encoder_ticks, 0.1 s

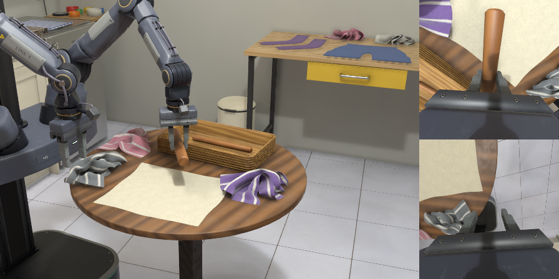R joints -9 21 3 119 -28 48 31, 379 -171 142, 0 0 -100, 0 -100 0, 55. L joints -6 47 7 85 -31 56 -23, 532 125 95, 0 0 -100, -80 -60 0, 31. Torso joints 439. Camera 1275 -1134 731, -42 82 -39, 89 45 0
1951,2284,2081,3397,1729,2599,2405,55,1981,2586,2132,3019,1695,2683,1790,31,439

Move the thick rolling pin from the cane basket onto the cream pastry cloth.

1951,2284,2081,3397,1729,2598,2405,55,1959,2604,2150,3018,1680,2685,1751,0,439
